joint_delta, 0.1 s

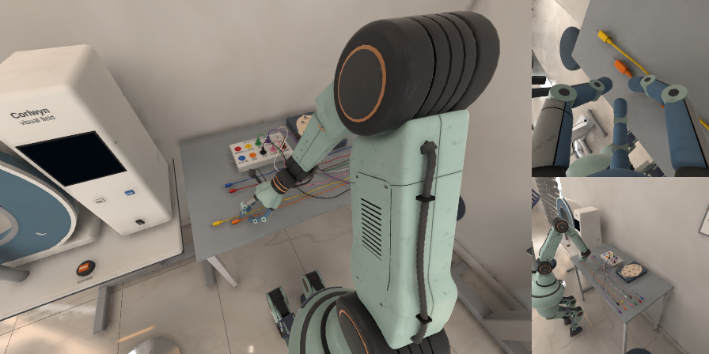R joints 7 19 130 66 51 26, 338 131 52, 2 70 -72, 0 -72 -70, 24, tips 0 -20 147, 17 10 147, -17 10 146. Torso joints 208. Base. Head -22 52. Camera 46 182 629, 57 -23 -79, -37 -93 0

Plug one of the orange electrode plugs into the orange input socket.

R500503500501499497501t500500500i500500500m500500500 B500500500
